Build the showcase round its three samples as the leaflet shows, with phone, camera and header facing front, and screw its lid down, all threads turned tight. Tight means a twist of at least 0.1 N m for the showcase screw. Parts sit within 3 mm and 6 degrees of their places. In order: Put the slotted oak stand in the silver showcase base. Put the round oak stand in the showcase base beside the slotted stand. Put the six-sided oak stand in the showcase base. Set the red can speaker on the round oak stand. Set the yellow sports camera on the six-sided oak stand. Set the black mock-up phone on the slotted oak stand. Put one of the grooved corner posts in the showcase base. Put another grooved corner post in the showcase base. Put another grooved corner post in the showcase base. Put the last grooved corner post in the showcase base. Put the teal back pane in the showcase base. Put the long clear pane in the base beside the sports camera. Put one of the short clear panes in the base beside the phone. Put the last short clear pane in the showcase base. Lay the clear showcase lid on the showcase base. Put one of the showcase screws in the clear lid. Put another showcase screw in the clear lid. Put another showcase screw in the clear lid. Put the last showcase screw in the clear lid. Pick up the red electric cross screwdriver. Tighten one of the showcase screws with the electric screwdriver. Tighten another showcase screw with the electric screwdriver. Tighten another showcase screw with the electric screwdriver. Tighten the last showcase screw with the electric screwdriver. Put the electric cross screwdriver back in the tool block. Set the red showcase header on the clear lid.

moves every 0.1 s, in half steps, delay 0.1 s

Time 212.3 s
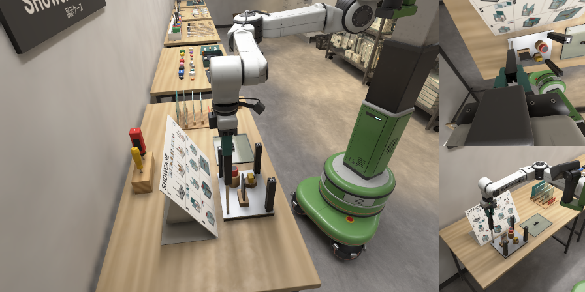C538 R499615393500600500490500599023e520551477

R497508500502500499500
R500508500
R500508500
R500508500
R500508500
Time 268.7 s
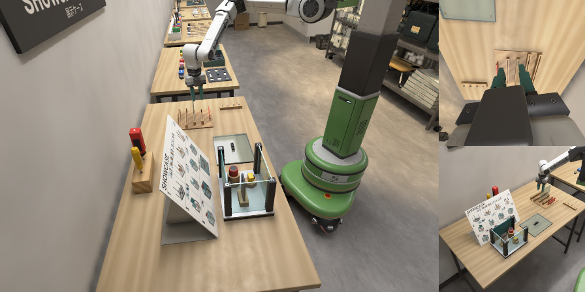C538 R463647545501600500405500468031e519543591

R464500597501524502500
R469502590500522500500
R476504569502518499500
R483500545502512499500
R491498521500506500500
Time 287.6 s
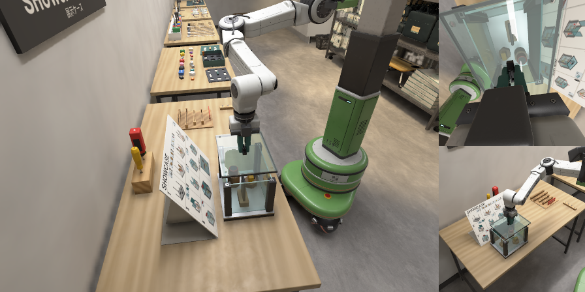C538 R514640422500600500400500490013e508559506

R502520496
R499510498
hold
hold
hold
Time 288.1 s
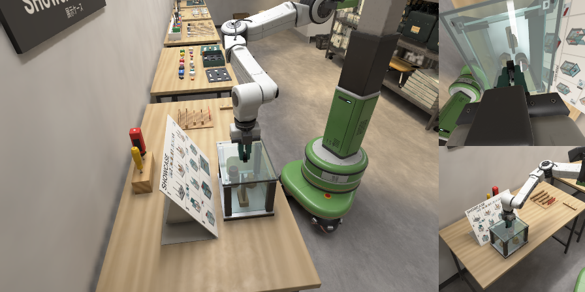C538 R514644420500600500400500490013e510562503

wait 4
R501500502
R504504505502500499500
R504508505
R501508502
R500508500
R500508500
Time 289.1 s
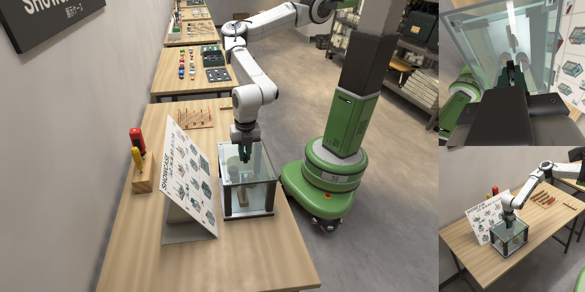C538 R515646420501600500400501490013e510563503

R501510502
R501510502
R500506500
hold
R501500502
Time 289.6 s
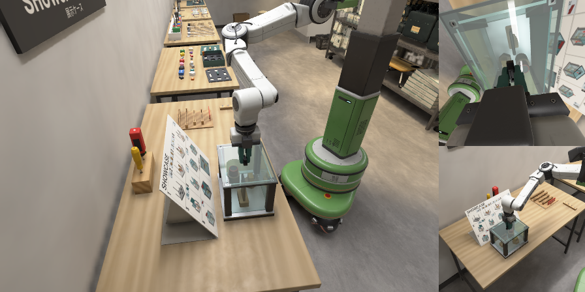C538 R515648420500600500400500490013e511565503

hold
hold
R501502502500500497512
hold
hold
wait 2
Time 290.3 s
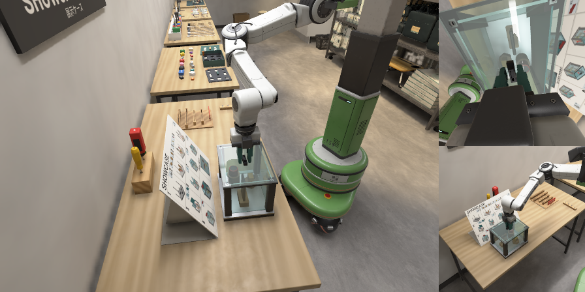C538 R515649421501600500401501490025e511565503

hold
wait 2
R500476500
R500452500e492468503
R500438503500506500500
R499442508500512500513
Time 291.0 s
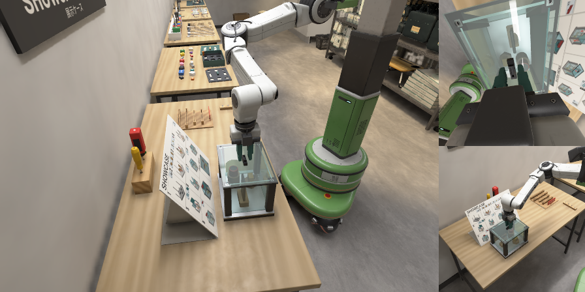C538 R515644421501600500401501490025e510562503

R497466527501514502500
R496492550501516502500
R492510575500520500500e479500570
R489520594500522500500e479506590
R489524604500524500500e482506597
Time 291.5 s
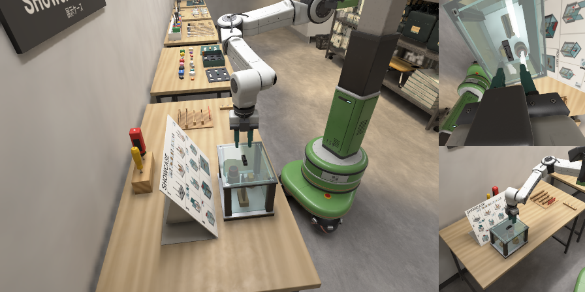C538 R514637430501600500400501504038e506558514

R490524606500526500500
R489524607502526499500
R489526607502526499500
R490526606500526500500e506510604
R490524606500526500500e512508602
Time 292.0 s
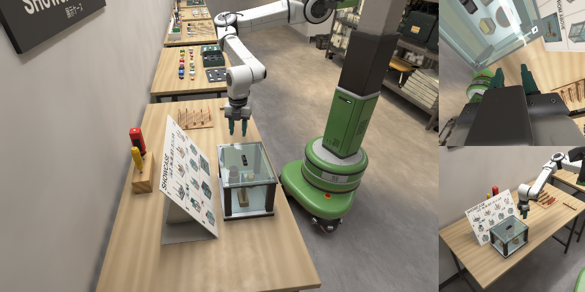C538 R511644459501600500404501527038e503561541

R489524607500526500500e518506600
R489524607502526499500
R489524607502524499500
R489524607500524500500
R490526606500526500500e542502595
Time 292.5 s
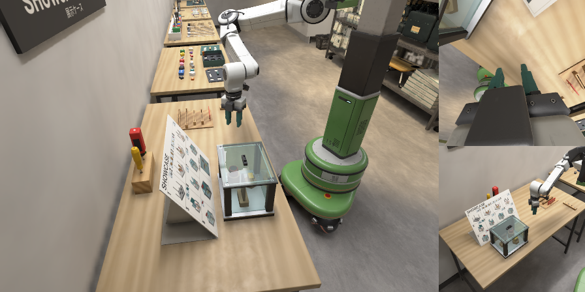C538 R508651487501600500413501549038e509563568

R490526606500526500500
R489524607501526502500
R489524607501526502500
R490524606502526499500
R490524606502526499500e558494569
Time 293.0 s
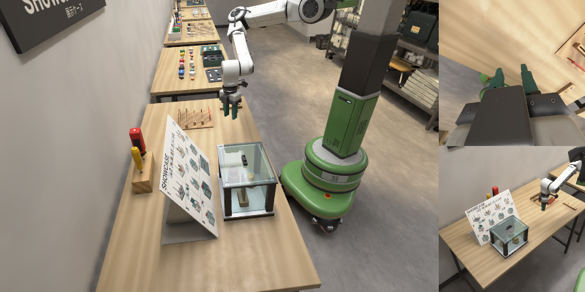C538 R505657515500600500427500568038e523565593

R489524607500526500500e559490564
R489524607501524502500
R489524607501524502500
R490524606500526500500
R489524607500526500500
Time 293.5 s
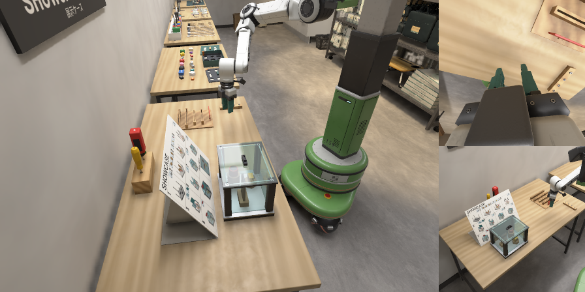C538 R502664544500600500445500583038e539563609

R489524607500526500500e549494534
R489524604500526500500e548498529
R489524604501526502500e563522529
R489524604501526502500e559526524
R490524606500526500500e545516517
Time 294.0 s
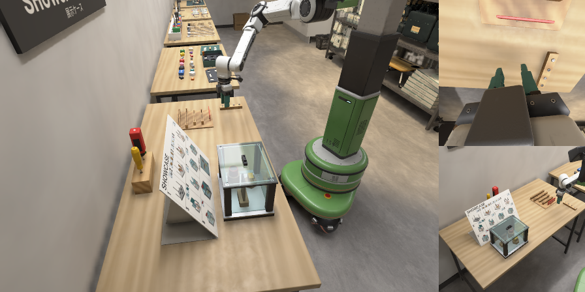C538 R499671572500600500467500594038e554565619

R488522603500524500500
R489522594500522500500
R493516572501518502500
R495510548501512502500
R498504524
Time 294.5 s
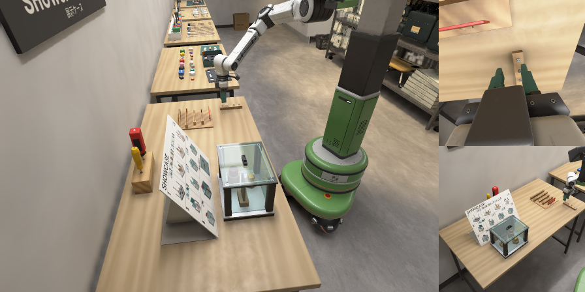C538 R497677597500600500487500599038e563568622

R498502511502502499500
hold
hold
hold
R499514498
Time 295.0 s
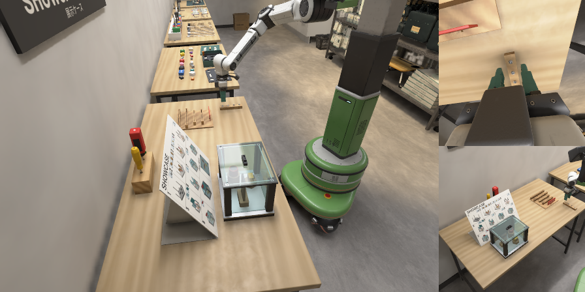C538 R497677601500600500490500599038e563568622

R496528498e501530492
R496538498e508548487
R496538501
R498534501
R498526501
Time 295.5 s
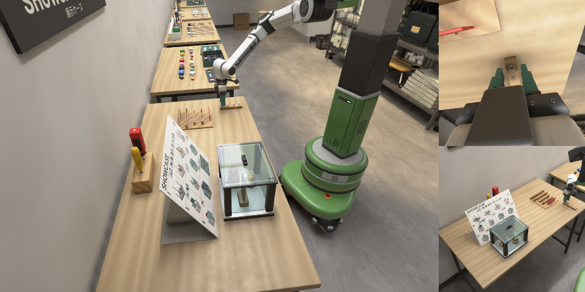C538 R496685601500600500490500599038e563576619

R500514500
hold
hold
R499498498498500501461
hold
R500500500500500500500
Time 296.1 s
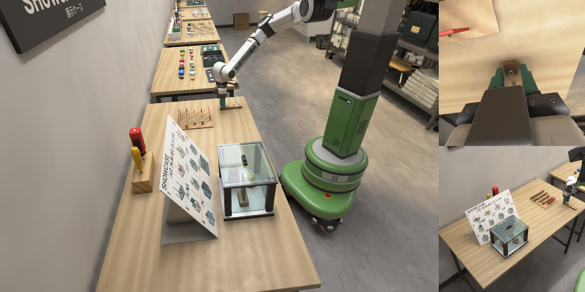C538 R496688601500600500490500599038e563579618

R502500499
hold
hold
hold
hold
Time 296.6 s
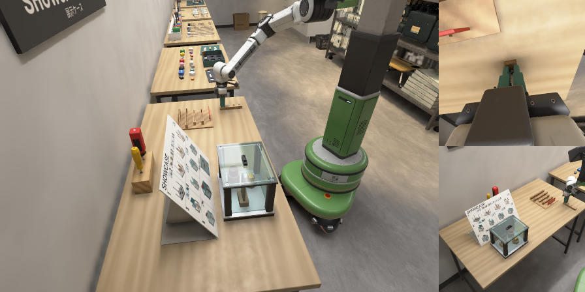C538 R496688601500600500490500599010e563579618

hold
hold
R500480500
R500462497
R504462482
R508476460
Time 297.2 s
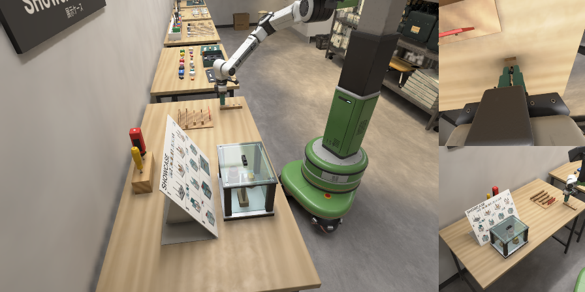C538 R496683600500600500490500599009e564576619

R513478433
R519472410e494498499
R521470396e489500495
R521470393e484506492
R523470392e481514487
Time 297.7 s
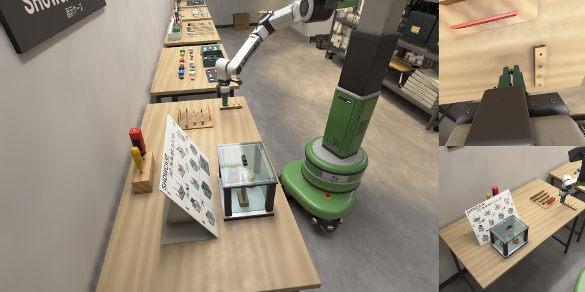C538 R500676579500600500490500599009e563575619

R522468390e477516485
R522468390e468516479
R521470393e461518474
R521470393e457522467
R522468390e453524462
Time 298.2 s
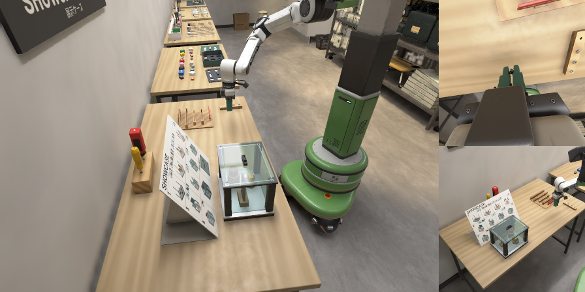C538 R505668550500600500490500599009e556579614

R522468390e450526455
R521470393e448528449
R521470393e443526442
R523468392e442526433
R520468392e442526426
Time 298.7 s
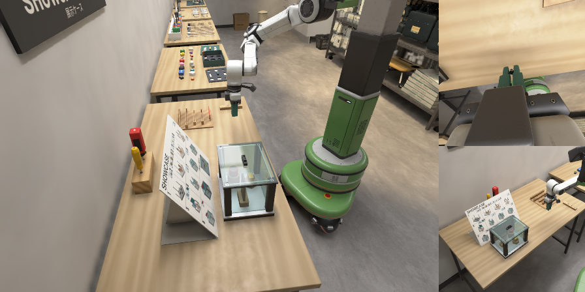C538 R511660521500600500490500599009e542586602

R520468392e444526420
R523470392e445522414
R523468392e447518407
R521468393e451516402
R521468393e456512398
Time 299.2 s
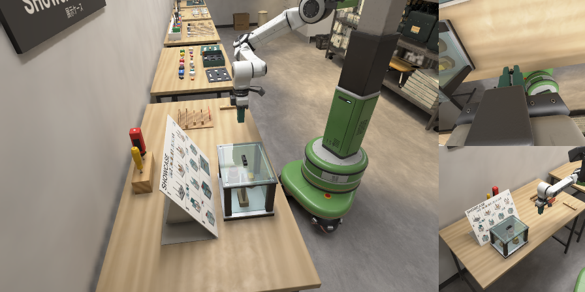C538 R517651492500600500490500599009e527592580

R523470392e461506395
R520470392e466500391
R520468392e472496390
R521468393e467474390
R523468392e465454390
